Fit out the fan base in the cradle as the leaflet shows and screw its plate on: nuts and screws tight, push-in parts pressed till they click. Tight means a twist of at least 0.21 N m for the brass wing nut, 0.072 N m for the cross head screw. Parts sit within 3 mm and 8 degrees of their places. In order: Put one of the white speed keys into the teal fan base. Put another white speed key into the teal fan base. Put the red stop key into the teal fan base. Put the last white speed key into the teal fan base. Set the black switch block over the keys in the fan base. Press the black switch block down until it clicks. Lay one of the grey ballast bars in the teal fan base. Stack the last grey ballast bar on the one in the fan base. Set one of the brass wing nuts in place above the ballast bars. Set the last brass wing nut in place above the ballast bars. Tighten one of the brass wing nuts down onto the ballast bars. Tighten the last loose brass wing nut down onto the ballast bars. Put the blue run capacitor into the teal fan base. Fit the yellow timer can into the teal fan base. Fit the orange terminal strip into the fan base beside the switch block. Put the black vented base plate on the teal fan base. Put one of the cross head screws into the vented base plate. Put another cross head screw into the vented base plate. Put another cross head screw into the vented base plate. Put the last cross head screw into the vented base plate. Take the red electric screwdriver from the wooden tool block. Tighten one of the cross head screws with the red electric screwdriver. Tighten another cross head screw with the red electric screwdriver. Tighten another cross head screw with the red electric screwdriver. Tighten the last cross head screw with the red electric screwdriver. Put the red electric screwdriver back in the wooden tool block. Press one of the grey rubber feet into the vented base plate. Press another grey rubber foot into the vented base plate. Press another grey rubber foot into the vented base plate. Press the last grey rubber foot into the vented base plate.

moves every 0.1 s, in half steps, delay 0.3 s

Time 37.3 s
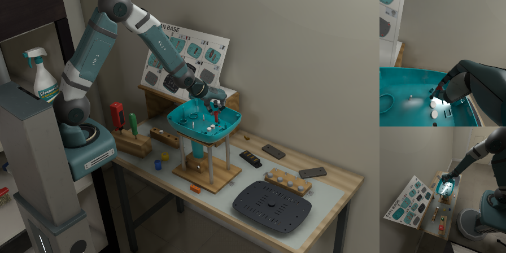C533 R509727623500598521597495523005t515532624i516558625m506545562e438603579

R502500499
hold
hold
hold
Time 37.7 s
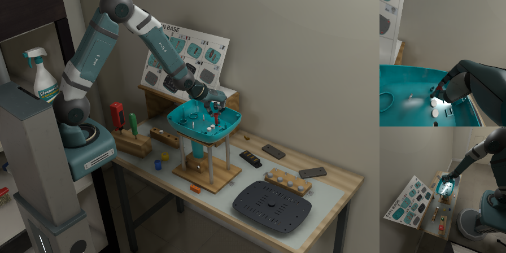C533 R509727623500598521597495523005t515532624i516558625m506545562e439604580

R500502500496498501500
R501504502495496504500
R501508502496496501500
R500512500498498501500
R498512501
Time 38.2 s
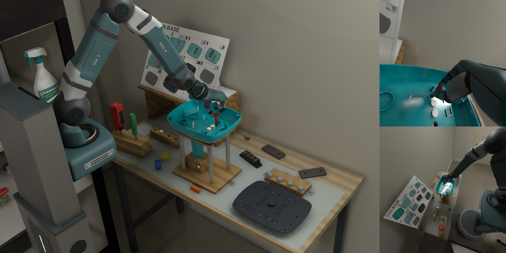C533 R509728623499598520597496524005t515532624i516558625m506545562e439604580

R500508500
R500504500
hold
hold
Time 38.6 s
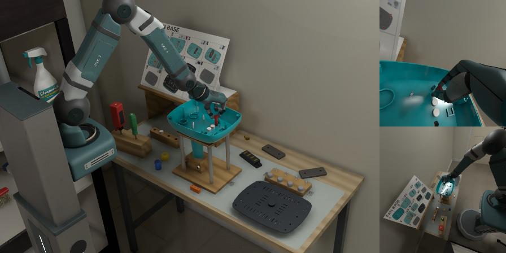C533 R509730623498598518597497525005t515532624i516558625m506545562e441605581

R500514500
R500526500
R500528500
R500520500t502517494i502485495
hold
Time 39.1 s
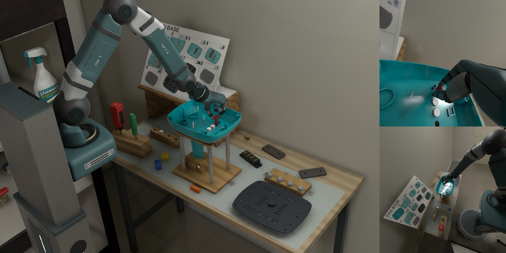C533 R509732623498598518597497525005t515532624i516558625m506545562e443607582

hold
R500504500
hold
Rt502513496i502489496
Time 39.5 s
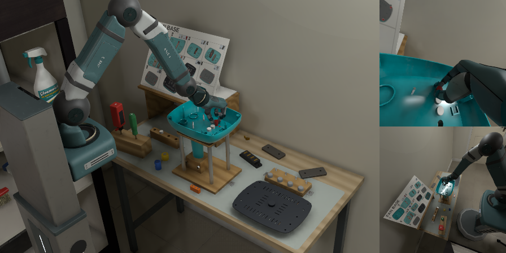C533 R509735623498598518597497525005t516532624i516558625m506545562e444609582

R500502500t501504499i501496499
R500498500500500500500t500499500i500501500
R500494500t500497500i500503500
R500482500t500496500i499505500
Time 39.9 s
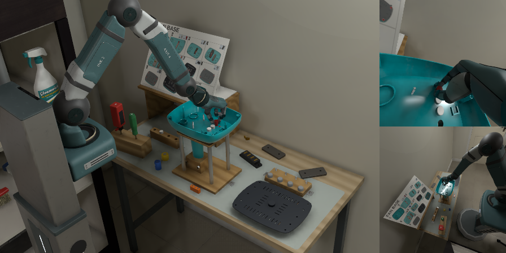C533 R509735623499598519597497525005t516531624i516558625m506545562e444609582

R500452500t499494500i499509500m500499505
R500426500t499497500m500499504
R497444499t500499500i500504500m500499508
R500478500t500501500m500500503
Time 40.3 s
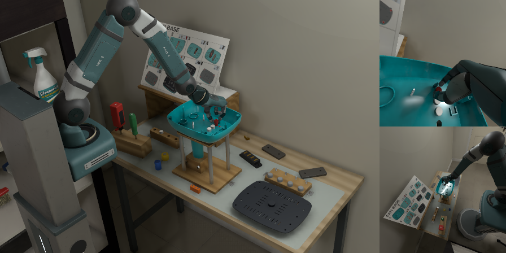C533 R509732623499598519597497525011t516528624i516562626m506545562e443608582

Rm500500502
Rm500500502
R494496502t500495500i500505500
R475480518500494500500t500491500i500508500
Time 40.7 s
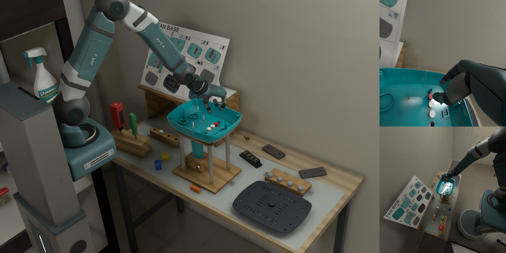C533 R509723623499598519597496525015t515526624i515568626m507544569e436602578

R453466538500488500500m500500502
R431462555498482501500m500500503
R417470563497478503500
R410484567497476503500
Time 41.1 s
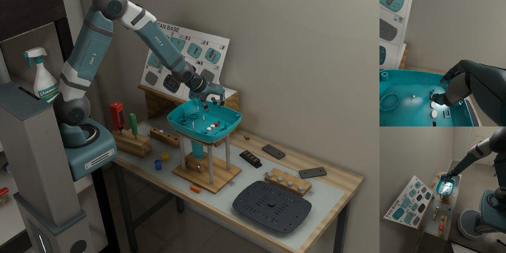C533 R504719627498598519596496529025t515519624i515575626m507543571e432600578

R407496569497474503500
R407512569495474504500
R407524569495474504500
R410538565497474503500
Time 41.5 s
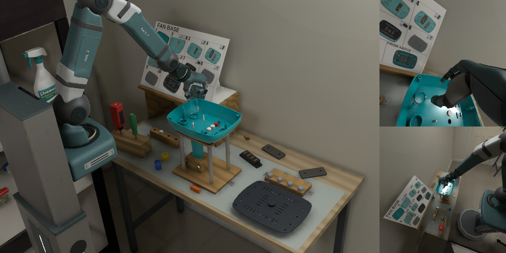C533 R489715638494598516590498543028t515517624i515576626m507543574e424597579

R411552563497476503500
R416564559497476503500
R420572555499478503500
R426578553499480503500
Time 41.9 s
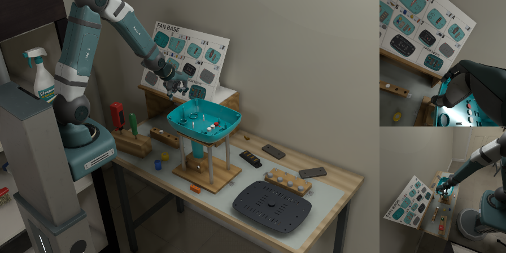C533 R470721651489599511580502560028t515517624i515576626m507543574e421597585

R434584552498480501500
R442590550498482501500
R451594549498484501500
R465596552498488501500
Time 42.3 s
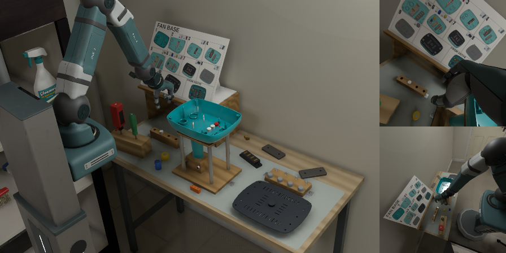C533 R455736661486599507570504572028t515517624i515576626m507543574e423604598

R478596558498490501500
R491596564498492501500
R500592565
R506582560502498499500
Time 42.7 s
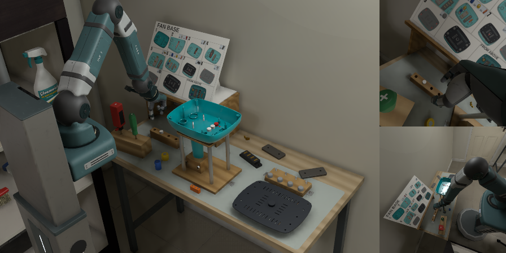C533 R446756672485599504561506579028t515517624i515576626m507543574e425618615

R509566550502498499500
R507538529
R504514511
hold
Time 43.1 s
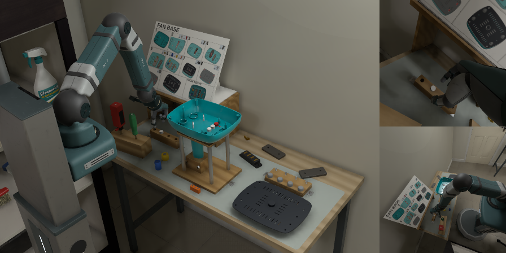C533 R446774685484599502558507581028t515517624i515576626m507543574e427637627

hold
hold
hold
R499500498
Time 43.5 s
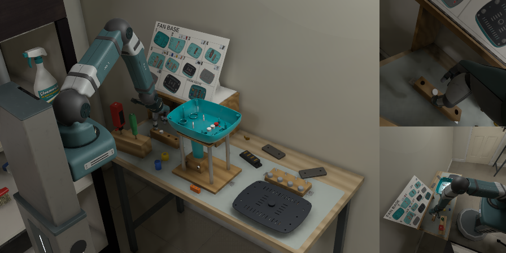C533 R447777688485599503558507581028t515517624i515576626m507543574e428643630

hold
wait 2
R500514500t500506500i500494500
R501528497
R501530497t500506500i500494500
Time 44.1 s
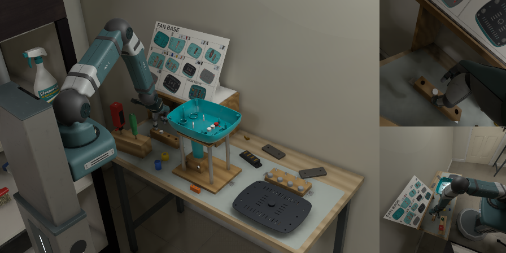C533 R447777688485599503558507581028t515517624i515576626m507543574e428643630

R500524500t500505500i500493500
R500518500t500504500i500493500
R499512498t500504500i500493500
R500506500t500504500i500493500
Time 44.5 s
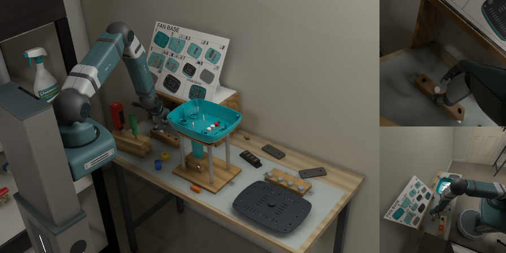C533 R447782687485599503558507581020t515523624i515571626m507543574e428646631

Rt500504500i501493500
R500500500498500501500t500505500i500498499
Rt500505500
Rt500505500
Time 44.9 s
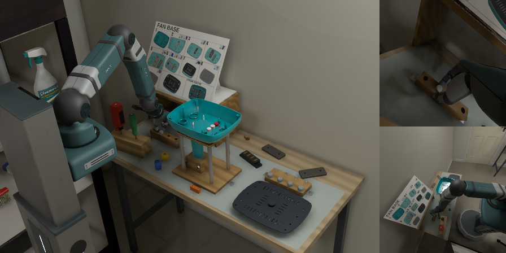C533 R447785687485599503558507581010t515528624i515563626m507543574e429649632

Rt500505500
Rt500503499i501495499
Rt500508497i501489497m500500498
Rt501513495i503483495m500500497
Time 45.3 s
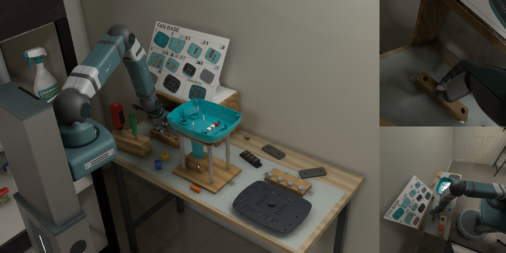C533 R447785687484599502558507581006t516532625i515563626m507543574e429649632

Rt501514495i503482494m500500497
Ri503482494m500500497
Rm500500497
Rm500500497
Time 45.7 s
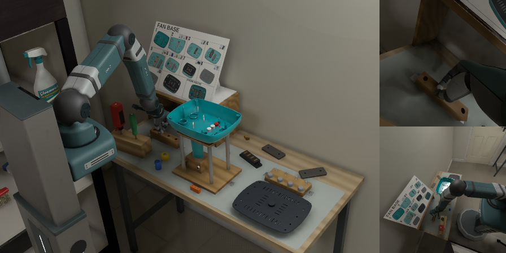C533 R447785687484599502558507581004t516534624i515563626m507544572e429649632

Rm500500497
R499498498
R499486498500500500500m500500497
R499474498
